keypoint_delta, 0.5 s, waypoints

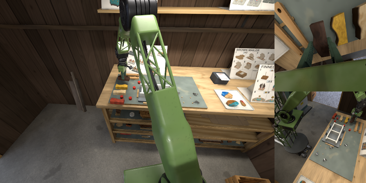R -123 606 864, 0 100 0, -24 0 -97, 41. Base. Camera 1534, 0 67 74, 100 0 0

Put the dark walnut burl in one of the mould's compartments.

R564430461531501465470500534 B500500500
